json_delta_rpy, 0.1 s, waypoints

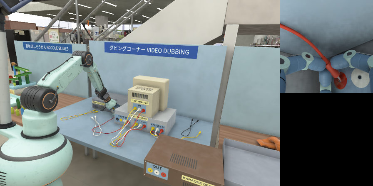R 629 -25 24, 40 -39 -83, 91 30 30, 6, tips 0 -10 131, 14 8 132, -8 3 130. Base. Camera -498 -753 622, 87 41 -29, 43 -90 4

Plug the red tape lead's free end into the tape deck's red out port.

{"arm": {"position": {"x": 0.4, "y": 0.2, "z": 0.5}, "rotation": {"roll": 0.0, "pitch": -0.2, "yaw": 0.1}, "grip": 0.00, "thumb": {"thumb_x": 0.0, "thumb_y": 5.7, "thumb_z": -3.7}, "index": {"index_x": -11.2, "index_y": -6.6, "index_z": -7.4}, "middle": {"middle_x": 8.3, "middle_y": -1.6, "middle_z": -5.2}}}
